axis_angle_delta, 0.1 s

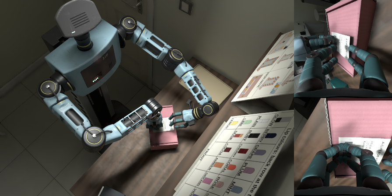R 420 38 926, 3 3 -100, 70 71 4, 0, tips 19 -3 129, 19 6 129, -19 4 129, -19 -5 129. L 497 107 952, -53 -52 -67, 50 46 -74, 27, tips 18 21 131, 19 -21 131, -19 -21 131, -19 21 131. Base. Camera 713 -340 2151, -31 34 -89, 76 65 -1

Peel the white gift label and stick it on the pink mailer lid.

right position: -0.1 -0.1 -0.7; rotation: -0.31 0.95 0.09 0.5; thumb: 0.0 2.0 -1.2; index: 0.0 -3.1 -2.0; middle: 0.0 -3.1 -2.2; ring: 0.0 3.1 -2.0
left position: 0.6 0.5 0.0; rotation: 0.79 -0.62 0.00 2.0; gripper: 2.7; thumb: 0.0 -0.1 0.0; index: 0.0 0.0 0.0; middle: 0.0 0.0 0.0; ring: 0.0 0.0 0.0
base: 0.0 0.0 0.0
